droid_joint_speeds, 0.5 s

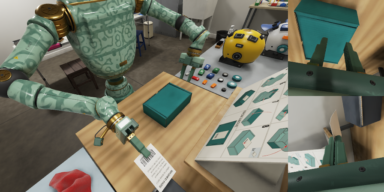R joints 69 56 -94 98 -3 -52 28, 631 -313 176, 94 0 -33, -33 1 -94, 0. L joints 63 36 -62 92 106 -95 -15, 508 131 154, 2 -38 -93, 100 -2 3, 34. Torso joints 344. Base. Camera 769 -422 591, -53 49 -69, 72 69 -7

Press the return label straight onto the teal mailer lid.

[-0.05, -0.28, 0.08, 0.48, 0.69, -0.87, -0.08, 1.00, 0.00, -0.07, -0.02, -0.02, -0.04, 0.01, 0.04, 0.69, -0.002, 0.000, 0.000, 0.000]
